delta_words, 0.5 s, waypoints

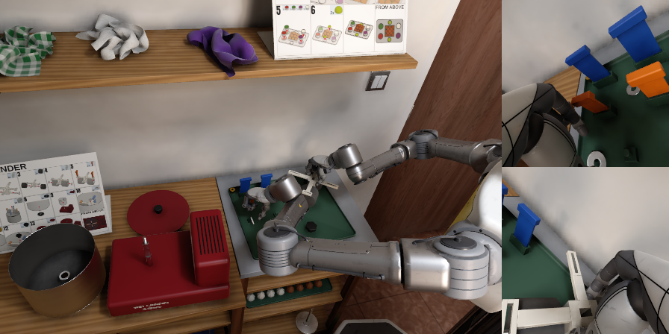R 330 1003 1037, -3 100 -3, -53 0 85, 18, tips 15 28 133, 17 77 135, 7 48 68, -11 46 60. L 89 1044 884, -12 98 -13, 73 0 -68, 26, tips 14 -21 135, 17 -81 136, 7 -47 80, -11 -43 71. Base. Camera 1915, 5 67 74, 100 -7 0

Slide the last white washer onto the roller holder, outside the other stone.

R up 5 tipaway 0 close 15t501540483i506457481m500500500r500499501 L up 1 near 7 close 1t500500500i500500500m500500500r500500500 B500500500
